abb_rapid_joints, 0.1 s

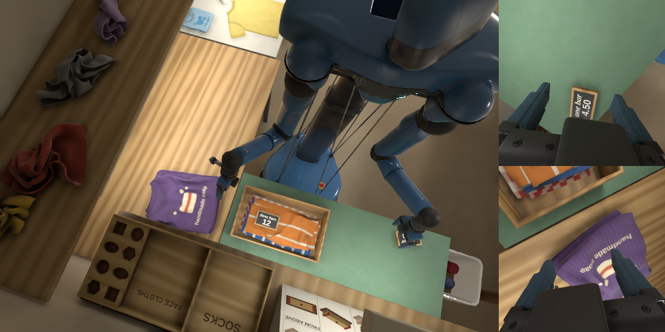R joints 32 -2 126 6 -105 -106, 417 -401 196, 33 -9 -94, 91 -23 34, 85. L joints 33 -7 123 4 -102 -103, 383 390 148, 24 7 -97, -92 -30 -25, 92. Torso joints 757. Base. Camera 605 -232 1398, -26 -8 -96, -29 96 0
T_ROB_R: MoveAbsJ [32.3,-1.5,125.8,6.3,-105.0,-105.7], vmax, fine, tool0;
T_ROB_R: g_MoveTo 84.8;
T_ROB_L: MoveAbsJ [32.6,-6.7,123.1,4.2,-102.2,-103.4], vmax, fine, tool0;
T_ROB_L: g_MoveTo 92.3;
Set_torso [756.9];
Set_base [0.0,0.0,0.0];

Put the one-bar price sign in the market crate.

T_ROB_L: MoveAbsJ [38.6,-4.6,119.5,4.7,-101.1,-107.9], vmax, fine, tool0;
Set_base [0.0,-0.1,0.0];
